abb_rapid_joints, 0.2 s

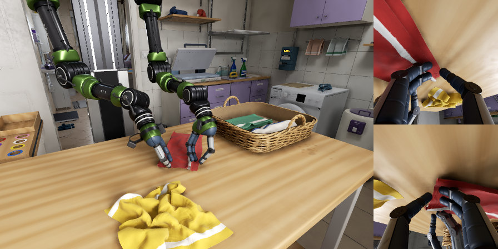R joints -29 14 72 -24 -43 -113, 591 69 903, 17 38 -91, -95 30 -5, 13, tips 0 -16 146, 12 15 147, -12 14 146. L joints 0 9 79 3 -39 -152, 626 172 903, 20 -35 -91, 93 37 5, 14, tips 0 16 146, 12 -15 147, -12 -15 146. Torso joints 778. Base. Camera 1123 -159 1263, -81 46 -36, 50 87 0
T_ROB_R: MoveAbsJ [-29.1,13.8,72.1,-24.2,-42.5,-113.4], vmax, fine, tool0;
T_ROB_R: g_MoveTo 13.0;
T_ROB_R: Set_thumb [0.0,-15.6,145.6];
T_ROB_R: Set_index [11.5,14.5,146.9];
T_ROB_R: Set_middle [-11.5,14.5,146.4];
T_ROB_L: MoveAbsJ [0.5,8.9,78.7,3.3,-39.5,-152.0], vmax, fine, tool0;
T_ROB_L: g_MoveTo 13.5;
T_ROB_L: Set_thumb [0.0,15.8,145.7];
T_ROB_L: Set_index [11.5,-14.9,147.1];
T_ROB_L: Set_middle [-11.5,-14.7,146.4];
Set_torso [777.9];
Set_base [0.0,0.0,0.0];

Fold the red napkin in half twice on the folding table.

T_ROB_R: MoveAbsJ [-29.3,13.8,71.4,-24.8,-41.8,-112.7], vmax, fine, tool0;
T_ROB_R: g_MoveTo 14.9;
T_ROB_R: Set_thumb [0.0,-15.9,145.6];
T_ROB_R: Set_index [11.5,17.6,149.3];
T_ROB_R: Set_middle [-11.5,14.7,146.5];
T_ROB_L: MoveAbsJ [0.8,9.4,77.9,3.8,-39.1,-152.7], vmax, fine, tool0;
T_ROB_L: Set_thumb [0.0,15.9,145.5];
T_ROB_L: Set_index [11.5,-14.0,147.1];
T_ROB_L: Set_middle [-11.5,-15.4,146.5];
